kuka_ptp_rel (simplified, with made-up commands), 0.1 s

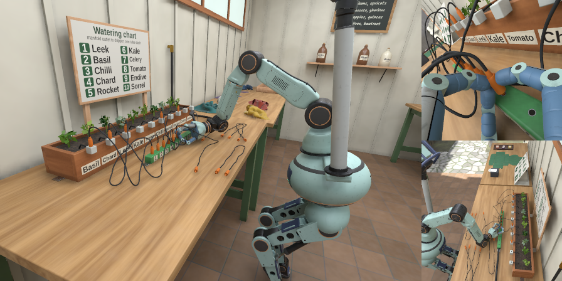R joints 5 44 108 117 75 -14, 569 159 48, 57 82 -12, 35 -37 -86, 8, tips 0 -10 133, 18 3 132, -8 -1 130. Torso joints 186. Base. Camera 59 1074 418, 32 -88 -35, -93 -36 6

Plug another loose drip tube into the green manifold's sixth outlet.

PTP_REL {A1 0.04, A2 -0.30, A3 0.13, A4 -0.08, A5 -0.06, A6 0.16}
GRIP(0.0)
